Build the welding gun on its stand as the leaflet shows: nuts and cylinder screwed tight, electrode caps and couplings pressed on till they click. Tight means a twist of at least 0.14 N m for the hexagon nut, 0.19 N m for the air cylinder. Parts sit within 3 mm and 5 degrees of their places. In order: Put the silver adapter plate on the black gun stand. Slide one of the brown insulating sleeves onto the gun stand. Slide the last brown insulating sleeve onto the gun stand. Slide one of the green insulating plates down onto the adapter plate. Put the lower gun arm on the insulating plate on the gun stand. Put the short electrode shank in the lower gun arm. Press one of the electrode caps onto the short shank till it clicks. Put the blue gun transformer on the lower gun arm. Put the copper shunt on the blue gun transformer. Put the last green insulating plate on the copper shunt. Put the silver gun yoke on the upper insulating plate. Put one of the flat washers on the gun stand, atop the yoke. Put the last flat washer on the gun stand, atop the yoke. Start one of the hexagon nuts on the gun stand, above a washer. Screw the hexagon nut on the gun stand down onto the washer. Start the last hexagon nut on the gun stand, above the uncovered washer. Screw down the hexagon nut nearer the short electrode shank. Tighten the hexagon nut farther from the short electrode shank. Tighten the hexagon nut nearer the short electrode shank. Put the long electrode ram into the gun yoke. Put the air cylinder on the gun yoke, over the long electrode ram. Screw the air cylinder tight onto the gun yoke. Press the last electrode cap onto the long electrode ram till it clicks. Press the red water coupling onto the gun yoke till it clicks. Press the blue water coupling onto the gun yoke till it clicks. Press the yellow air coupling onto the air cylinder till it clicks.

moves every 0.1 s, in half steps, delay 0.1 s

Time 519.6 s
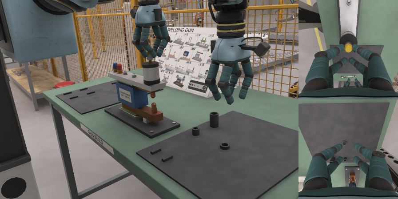C520 R547551402500600501418500443026t519479631i519521631m481521631r481479631e509483337 L504532451500600500582500558014t519515631i519485631m481491629r481509629e461482515

hold
L497508500t500494498i500510496m500503499r500497499
L497514500t500489495i500517492m500510495r500490495
L497518500t500484493i500525487m500517491r500482491
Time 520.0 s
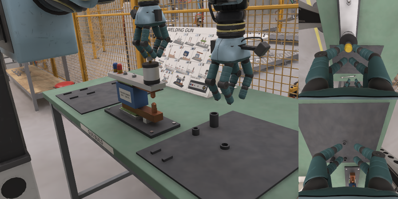C520 R547551402500600501418500443026t519479631i519521631m481521631r481479631e509483337 L504532451500600500582500558013t519515631i519485631m481491629r481509629e461482515

L496516502t500482491i500528485m500519489r500481489
L496516502t500480491i500530483m500520488r500480488
L497518500
Lt500481491
